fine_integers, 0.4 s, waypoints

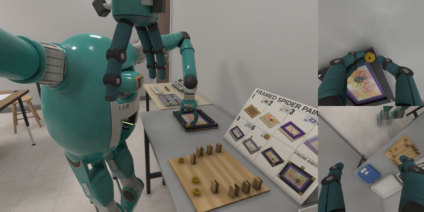R 370 -286 1195, 0 0 -100, 0 100 0, 126, tips 0 -75 146, 12 74 147, -12 74 147. L 300 321 811, 0 -2 -100, -98 -20 1, 28, tips 0 23 145, 12 -22 147, -12 -22 147. Base. Camera 529 -545 1264, -39 84 -37, 91 42 -1
37007,-28627,119466,-10,-31378,-20,12610,0,-7492,14557,1152,7366,14673,-1151,7366,14673,29973,32051,81100,24229,-19699,156,2835,0,2328,14541,1152,-2204,14705,-1151,-2229,14682,0,0,0

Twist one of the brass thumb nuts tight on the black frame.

36994,-28642,119495,-11,-31382,-15,12610,0,-7487,14560,1152,7360,14675,-1151,7360,14675,30166,31975,81099,30593,-6428,-44,2822,0,2343,14538,1152,-2218,14700,-1152,-2232,14683,-23,-3,1
